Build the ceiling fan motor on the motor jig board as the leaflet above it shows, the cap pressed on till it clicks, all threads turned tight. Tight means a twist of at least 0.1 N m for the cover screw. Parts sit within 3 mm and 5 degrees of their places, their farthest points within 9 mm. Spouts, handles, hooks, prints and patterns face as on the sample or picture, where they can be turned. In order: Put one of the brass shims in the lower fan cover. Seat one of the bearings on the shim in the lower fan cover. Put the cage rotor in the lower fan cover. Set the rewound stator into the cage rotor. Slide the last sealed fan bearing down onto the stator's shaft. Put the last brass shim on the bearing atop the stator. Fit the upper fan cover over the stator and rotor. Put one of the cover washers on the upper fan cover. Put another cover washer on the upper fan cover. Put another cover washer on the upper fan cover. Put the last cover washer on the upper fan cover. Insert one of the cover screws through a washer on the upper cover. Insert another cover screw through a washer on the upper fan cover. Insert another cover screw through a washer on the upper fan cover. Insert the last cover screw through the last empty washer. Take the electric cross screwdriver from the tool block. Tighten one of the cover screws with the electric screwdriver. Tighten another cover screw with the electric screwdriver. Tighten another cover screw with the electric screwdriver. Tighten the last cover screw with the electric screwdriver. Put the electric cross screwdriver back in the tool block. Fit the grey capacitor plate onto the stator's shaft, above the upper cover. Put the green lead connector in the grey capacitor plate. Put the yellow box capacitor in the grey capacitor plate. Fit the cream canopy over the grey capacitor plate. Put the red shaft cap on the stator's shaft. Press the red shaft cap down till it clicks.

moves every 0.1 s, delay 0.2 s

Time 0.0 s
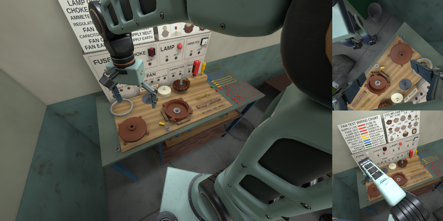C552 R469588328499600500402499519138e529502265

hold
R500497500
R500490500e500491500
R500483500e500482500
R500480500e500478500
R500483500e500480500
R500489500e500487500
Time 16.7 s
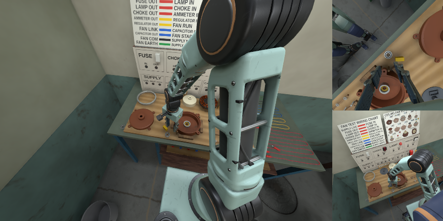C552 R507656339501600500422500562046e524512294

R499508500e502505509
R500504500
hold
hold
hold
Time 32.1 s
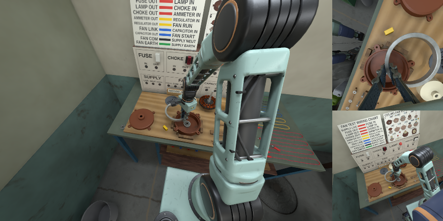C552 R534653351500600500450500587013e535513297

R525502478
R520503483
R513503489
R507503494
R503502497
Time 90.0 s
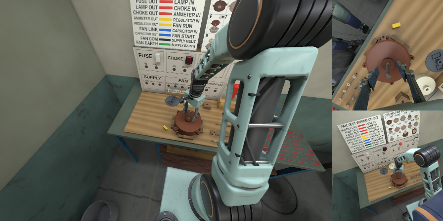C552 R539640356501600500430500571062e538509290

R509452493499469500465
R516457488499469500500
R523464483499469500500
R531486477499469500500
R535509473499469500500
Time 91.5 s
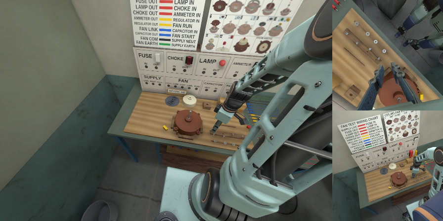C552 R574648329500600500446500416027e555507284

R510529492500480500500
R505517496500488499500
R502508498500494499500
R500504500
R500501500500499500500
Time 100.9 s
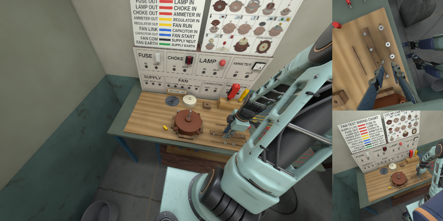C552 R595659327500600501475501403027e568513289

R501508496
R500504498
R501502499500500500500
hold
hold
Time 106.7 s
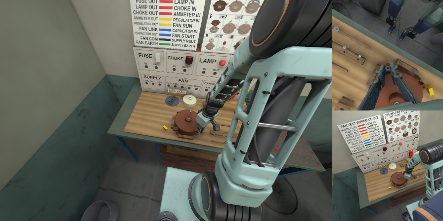C552 R554659334500600500417500444016e545511294

R500500500500500500507
hold
hold
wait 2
R500492500
R501484500500501500500
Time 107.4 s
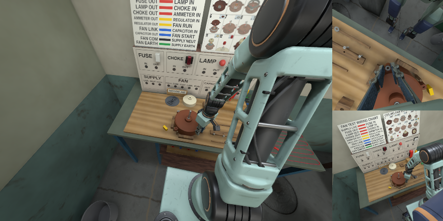C552 R554659334500600500417500444024e545511294

R506480498500509500500
R512480496500519500504
R519487495500527500500
R525495493500531500500
R529500492500533500500
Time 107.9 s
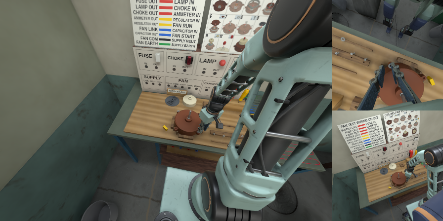C552 R558650334500600500408500461025e544507287

R530501491500534500500
R529503492500533500500e502503507
R529504492499534499500e502504509
R528505492499533499500e505505509
R529506492500533500500e507505510
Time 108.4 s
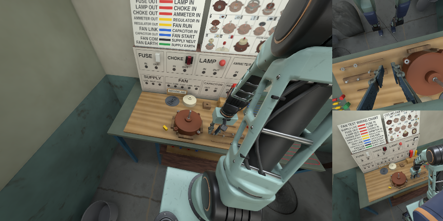C552 R573650329499600500403499523028e546507286

R529507492500533500500e508506511
R528508492500533499500
R528508492500534499500
R528508492500534499500
R528509492500533499500
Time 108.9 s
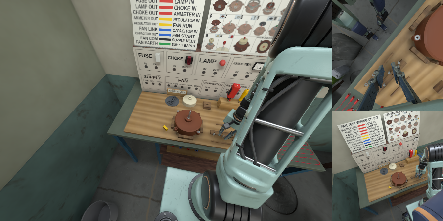C552 R589654325500600500435500576028e550510292

R527511492500533500500
R526512493500533500500
R524513494500532500500
R517513495500526499500
R511511496500518499500
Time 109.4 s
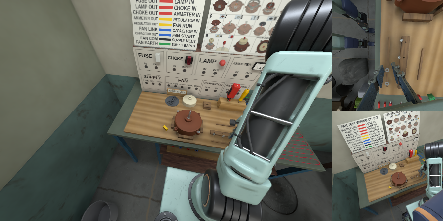C552 R604659320499600500493500600028e557516300

R506507498500511499500
R503503499500505500500
R501501500
hold
hold
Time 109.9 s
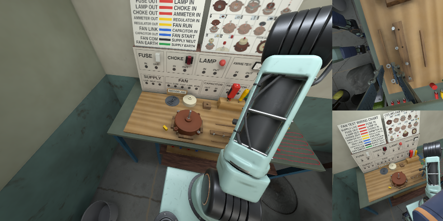C552 R608664319500600500518500598028e561521305

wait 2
R501504500
R502509501
R502512501
R502513501
R501511500
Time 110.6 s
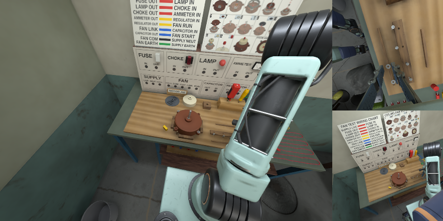C552 R609666319500600500518500598028e562522306

R500508500
R500504500
hold
hold
R500500500500501499486
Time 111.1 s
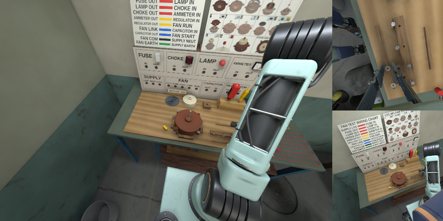C552 R609671319500600500518500598028e565525308

hold
R500500500500500500500
hold
hold
hold
R499492500500499500496
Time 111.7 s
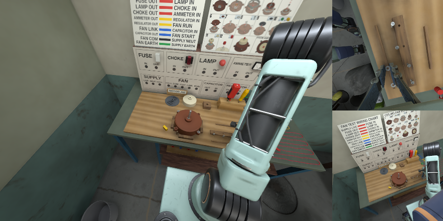C552 R609671319500600500519500598017e565525308

R496483501500498500500
R482476504500494500500
R468475508500491500500
R456477511500489500500
R450481512499487500500
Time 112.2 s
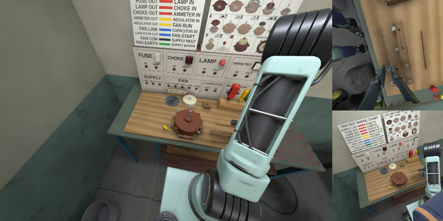C552 R604663321501600500512499599016e556518303

R449486512499487500500
R448489513500488501500
R448490513500488501500
R448491513500488501500
R446492514500487501500e475495488
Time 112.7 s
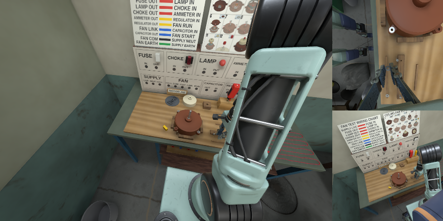C552 R579655327501600500491500600016e541511295

R447494513500487501500
R446494513500487501500
R447495513500488501500
R447497514500488500500
R447499514500488500500
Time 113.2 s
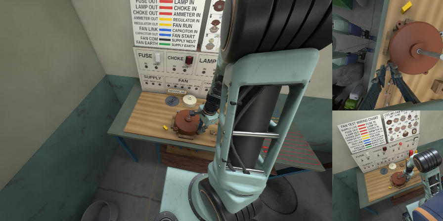C552 R547650335501600500465500594016e526508287

R449501513500488501500
R454503511500489501500
R469506508500492501500
R482507505501495501500
R492505502
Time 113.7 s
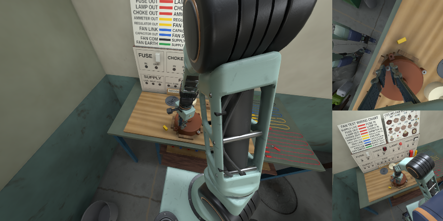C552 R520651341501600500446501584016e516511288

R497502501
hold
hold
hold
hold
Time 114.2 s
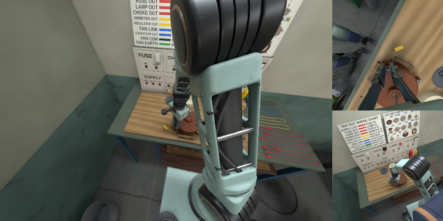C552 R517653342500600501444500583016e515512289

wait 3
R499504498
R497508496
R498511497
R499511499
R500510500
R500507500
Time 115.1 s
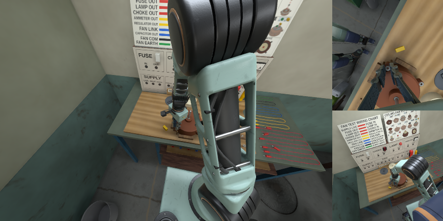C552 R516656341500600501444500583016e514514292

R500503500
hold
hold
R500500500500500500510
R500500500500500500507
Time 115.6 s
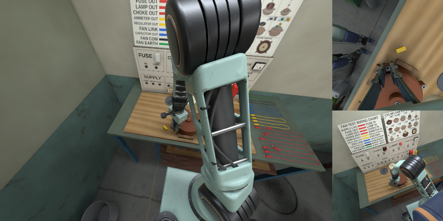C552 R516659341500600501444500583016e513514293

hold
hold
hold
hold
R500492500
R502484500
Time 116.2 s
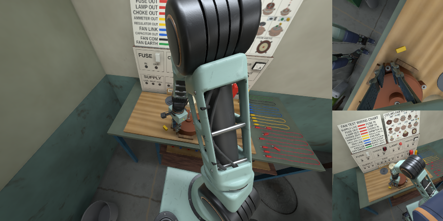C552 R516659341500600501444500583024e514514293

R509479498500502500500
R519479495499505500504
R534485492499507500500
R546492490500509500500
R553497488500511500500
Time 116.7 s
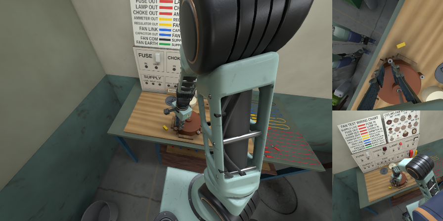C552 R522650340500600500448500585027e517510287

R553500487500511500500
R553503488500511500500
R553504488499510499500e514502509
R554505488499510499500e514504511
R553505488500511499500e517504512
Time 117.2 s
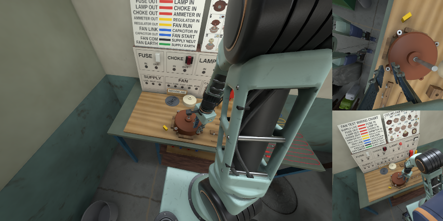C552 R554649333499600500467500595028e530508287

R553506488500511499500
R553507488500510499500
R553508489500510500500
R552508489500511500500
R553509488499511499500
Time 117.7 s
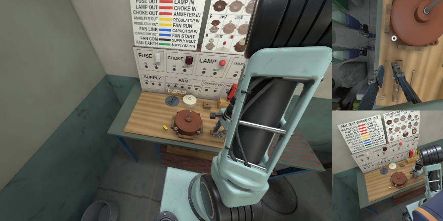C552 R580652327500600500485500599028e540510293

R552509488499511499500
R552510488500511499500
R551511489500510499500
R549513489500510499500
R544514491500509499500
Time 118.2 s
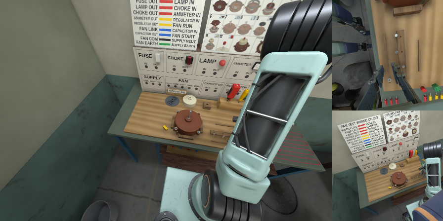C552 R611658320499600500507500600028e560519303

R530512493500506499500
R516509496500504499500
R507505498
R504502500501501499500
R501501500
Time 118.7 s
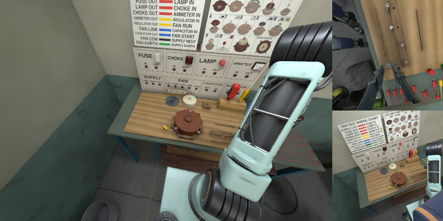C552 R626664316500600499518501598028e571526306

R499501500500500500500
hold
hold
hold
R501503501
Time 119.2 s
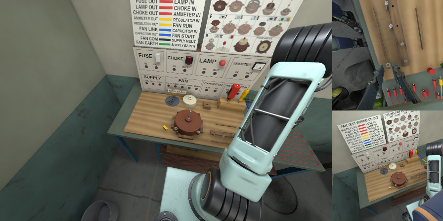C552 R626664316500600500518500598028e571526306

R503508501
R503512501
R502512501
R501510500
R501508500
R501504500
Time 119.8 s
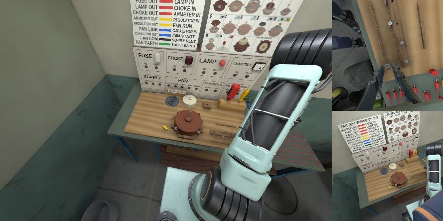C552 R627669317500600500518500598028e573529308

R500501500
hold
R500500500500500500486
hold
hold
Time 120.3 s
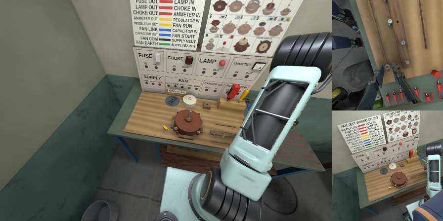C552 R627671317500600500518500598028e575530309

hold
hold
hold
R499493501500500500496
R497486503500499500500
R487482511500495500500
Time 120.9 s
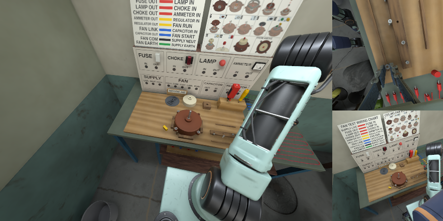C552 R627671317500600500518500598017e574530308

R475483520500491500500e473488501
R468483528500488500500
R464485531500487500500
R463487531500487500500
R462488532500487500500
